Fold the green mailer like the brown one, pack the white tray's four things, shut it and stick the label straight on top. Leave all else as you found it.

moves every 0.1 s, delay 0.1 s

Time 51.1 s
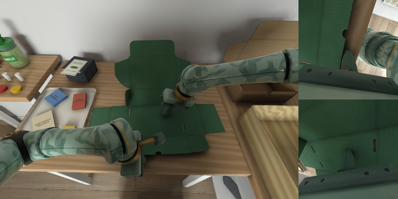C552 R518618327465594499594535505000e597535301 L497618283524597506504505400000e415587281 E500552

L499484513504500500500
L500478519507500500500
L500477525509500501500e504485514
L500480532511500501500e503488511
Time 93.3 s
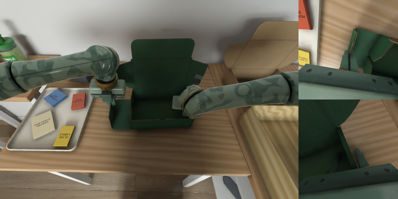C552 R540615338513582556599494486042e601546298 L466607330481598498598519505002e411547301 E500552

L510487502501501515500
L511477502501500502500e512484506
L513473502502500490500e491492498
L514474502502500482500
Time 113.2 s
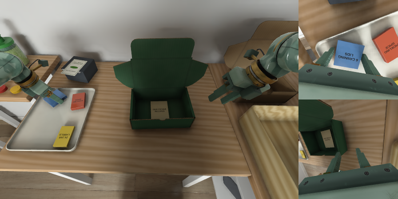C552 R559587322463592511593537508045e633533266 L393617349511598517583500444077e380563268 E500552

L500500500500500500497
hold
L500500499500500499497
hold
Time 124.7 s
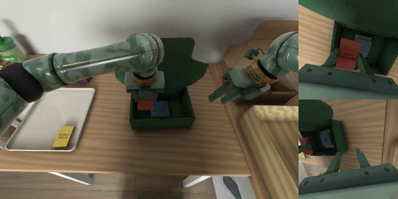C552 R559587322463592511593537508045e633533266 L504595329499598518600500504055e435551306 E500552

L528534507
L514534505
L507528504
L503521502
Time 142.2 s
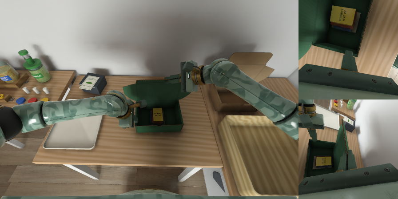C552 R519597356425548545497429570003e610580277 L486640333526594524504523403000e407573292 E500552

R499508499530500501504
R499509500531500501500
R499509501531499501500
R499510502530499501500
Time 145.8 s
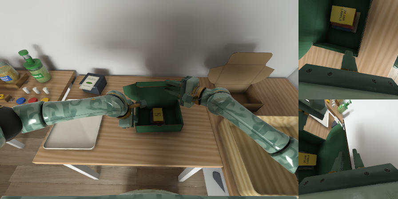C552 R519600353425526560499408539027e608590266 L486640333526594524504524403000e407573292 E500552

R512495492498499500500
R523492487495500500500
R532491486489500500500 L499509499
R539493495480500499500 L499503499
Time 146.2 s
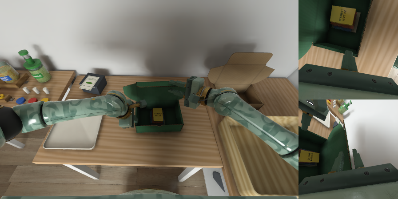C552 R526597349424530558498410544027e618582262 L486640333526594524504524403000e407573292 E500552

R542497506472500498500 L497495499499500501540
R542500511469500497500 L493481502498501498540
R539502512468500497518 L487468507497501494526
R532508515468500498500 L480459517494502486500
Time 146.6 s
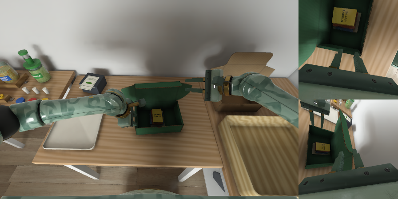C552 R544597351426553541496435576027e625568268 L484634333528594522504521402044e402569291 E500552

R524514520468500498500 L473457527492504478500
R518520524468500498500 L469455535491505473500
R515522524470500497500 L470455537491504473500
R512518519476500497500 L478464541493503479500
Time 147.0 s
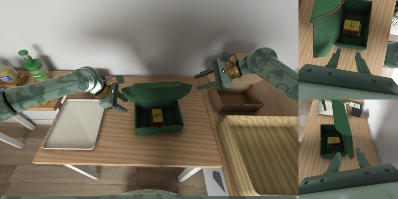C552 R554603360427568512494477597045e613564286 L472616345557582509503509400044e392562287 E500552

R508512512484500498500 L487477542496502486500
R504507506492500499500 L496489534498501493500
L500497522
L501499510
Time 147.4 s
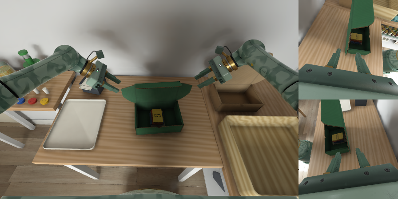C552 R557608365429570497493497600045e604562294 L467607360571570502501502400044e401562293 E500552

hold
hold
hold
hold
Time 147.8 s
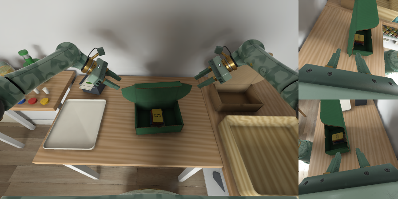C552 R557608365429570497493497600045e604562294 L467607362571571502501502400044e401562294 E500552

hold
R501499498
L500501500
hold
hold
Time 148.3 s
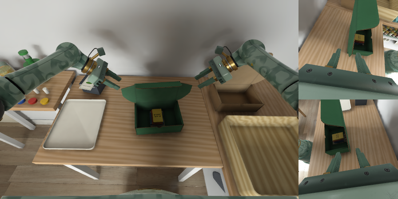C552 R557607364429570498493497600045e605562294 L467608362571571502501502400044e401562294 E500552

hold
R494503498500500500488 L499500492501497500488
R489508498500499499472 L499503486501495500472
R483513497 L506511489
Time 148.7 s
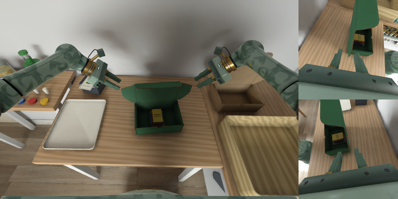C552 R555609364429571497493497600017e604563294 L467608360570571506505503400016e397563291 E500552

R481515498 L516518497501499500500
R484515499 L519518501
R489512500 L514513501
R493506499501500500500 L507506500
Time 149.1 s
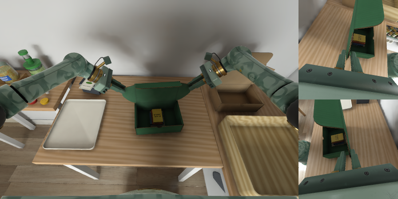C552 R548615363430571497492497600017e600566294 L473615359570571507506504400016e401566292 E500552

hold
hold
hold
L500500500
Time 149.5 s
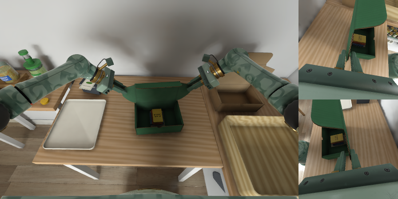C552 R547616364430571497492496600017e600567294 L474616359570571507506504400016e402567292 E500552

hold
R500499499500500500496 L500500499500500500496
hold
R500500499500500500497 L500499499500500500497
L500499499500500500497
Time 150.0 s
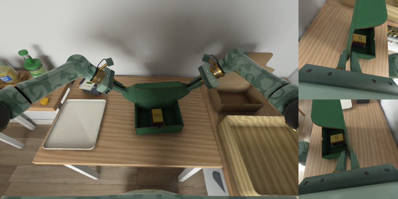C552 R547616363430571497493496600009e601567294 L474616359570571507506504400010e402567292 E500552

R500500500500500500497 L500499500500500500497
R500499500
R500499500500500500497 L500500500500500500497
hold
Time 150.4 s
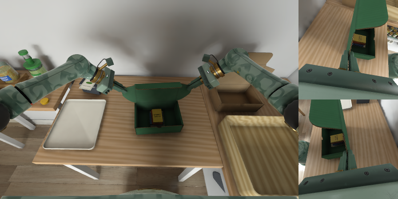C552 R547616363430571497493497600003e600567294 L474616359570571507506504400002e402567292 E500552

R500499498500503500500 L500500498500497500500
R500499497500508501506 L501500497500492500500
R499500494501515501500 L502500494500484500500
R498499491501523501500 L503501491500476499506
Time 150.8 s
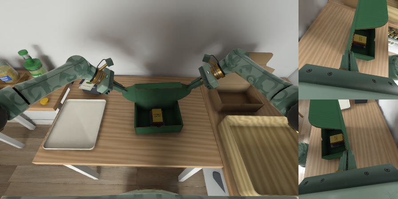C552 R548616363429571503501497600003e606568289 L474616359569571513514504401002e398567289 E500552

R497499488500528502500 L504501488500471499500
R497499488500530502500 L505502487499470499500
R496499489500531502500 L507502487499470499500
R494499490500531502500 L509502488499470499500
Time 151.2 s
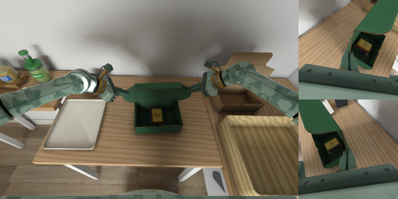C552 R547616358436570532542497590003e619569277 L476616354559569542555504416002e391567283 E500552

R492499491500530502500 L509502490498470499500
R490499491501530502500 L510502493499469498500
R489500492501530502500 L511502495500469498500
R489500494501531502500 L512502495501469498500
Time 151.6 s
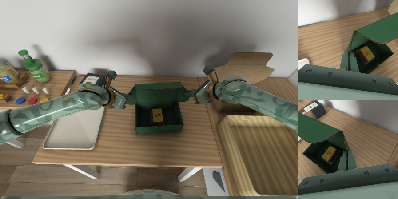C552 R543616354456569558578498562003e619574271 L479616350535569564587503450003e399580280 E500552

R489500495502531502500 L513502496502469498500
R489501496503531503500 L513502497503469498500
R490503494506529504500 L512503495505471498500e552531492
R491505490510526504500e464535486 L512506492510474498500e547526486
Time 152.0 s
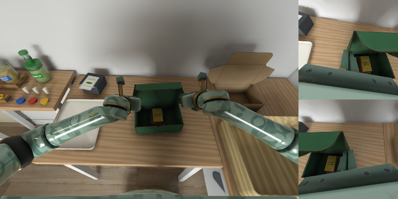C552 R539616351485565574598499520003e605590269 L484616349504565576600501495003e420595278 E500552

R494509486517520505500e475529476 L509510487517479498500e533521482
R497514482524512504500e490521468 L506515482523487499500e514515480
R500518480528505503500e499514467 L503520481528495501500e503511481
R501521481530501502500e500510471 L501524481529499503500e501509483
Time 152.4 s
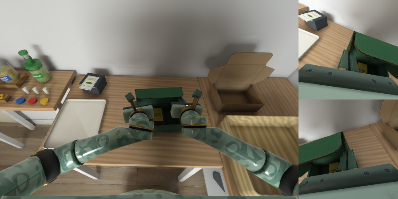C552 R537621345502541591600505495003e599600257 L488621343483541590598495521003e428602270 E500552

R500520485526499501500e497508480 L500522484526501503500e504508487
R500514490518499500500 L500517489518501502500e506506491
R499508494511499500500 L500511494511500502500
hold
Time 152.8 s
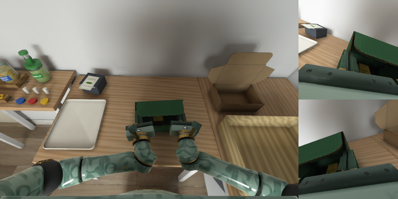C552 R538629340501508600600509498003e597603251 L488628337484508598598491517002e430605266 E500552

L500502498
hold
hold
R500499500500500500520
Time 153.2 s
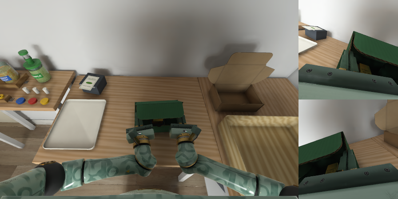C552 R537629339501506600600509499003e597603251 L488629337483505598598492517002e430605265 E500552

hold
hold
hold
R500499497
R500500490501499499500
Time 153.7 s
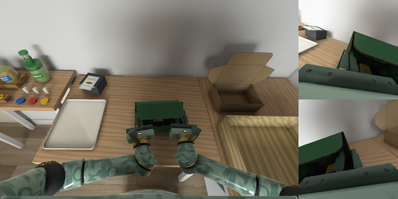C552 R537629339501506600600509499023e597603250 L488629337483505598598492517002e431605265 E500552

R504501483500496497500
R509500479498491494500
R515495482494485491500
R520491490489480488500
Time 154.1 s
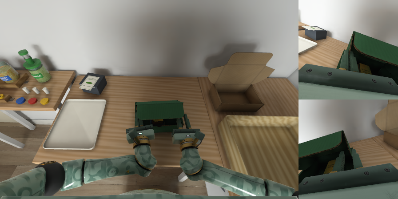C552 R540629332491508599600502508023e609596247 L488629337483505598598492517002e431605265 E500552

R520487497486477487500
R516485499485476487500e546440517
R509483500485477487500e536442518
R503481502485477486500e525446519
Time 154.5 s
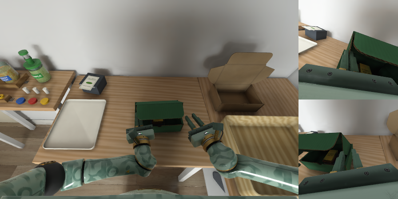C552 R548624330463532588590489542023e628573254 L488629337483505598598492517002e430605265 E500552

R498481503486477487500e516451521
R496481503488480490500
R495482503489482491500
R493483503489482490500e500464524
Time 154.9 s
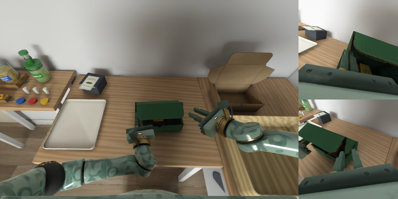C552 R547616330447554565570486569023e633554263 L488629337483505598598492517002e430605265 E500552

R493484504489483490500e495464527
R491485503489483491540e490460532
R487486504488482490540e483456538
R484486505488481489540e476459540
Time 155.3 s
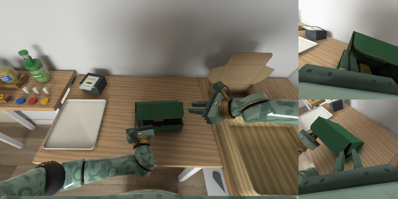C552 R544610331442571541548490587040e629537275 L488629337483505598598492517002e430605265 E500552

R475489506487479488500e468473543
R463495505486477487500e456487549
R453498504485476486500
R450499504485477486500
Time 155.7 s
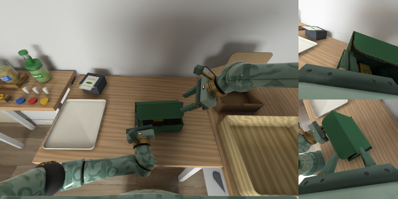C552 R531606334449586507517502599064e611529295 L488629337483505598598492517002e430605265 E500552

R454504503487481490500
R461513501491487493500
R473517501496494496500
R483515501499498499500
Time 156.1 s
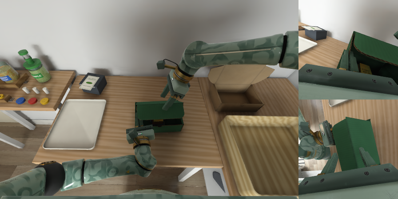C552 R513610335463591481493517598064e588533308 L488629337483505598598492517002e431605265 E500552

R492510500
R498505500
hold
hold
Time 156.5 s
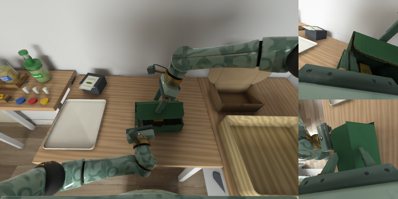C552 R510614335464591481493518598064e586536309 L488629337483505598598492517002e430605265 E500552

L500500500499500500520
R500499500
hold
L500500496501500500500
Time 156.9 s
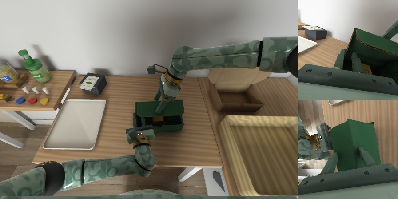C552 R510614335463591481493517598064e586535309 L488629337483506598598492517022e430605265 E500552

L500501489502502501500
L497501482500506503500
L492500479497512506500
L487500484493517510500e453481510
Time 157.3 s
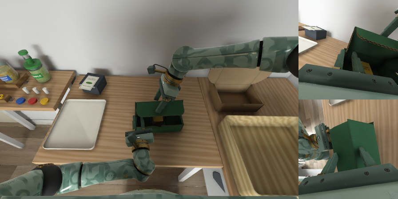C552 R510613335463591481493517598064e586535309 L487630331490506599599495511022e423604263 E500552

L482498492489521512500e445468520
L480498498486523513500e443457524
L481498500485524513500
L486498500489518510500e462466508
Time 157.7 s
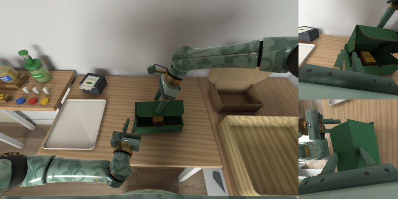C552 R510614335463591481493517598064e586535308 L480629328518523596597512479022e400588272 E500552

L494498500495509504500e480494486
Le493513473
L501499499e499519468
Le502519467
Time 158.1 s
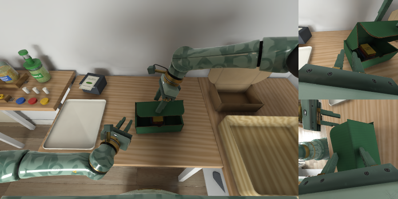C552 R510614335463591481493517598064e586535309 L478629328528532591593515466022e395589263 E500552

Le504518467
L500499500e507517467
L501499500e510517466
Le512517466
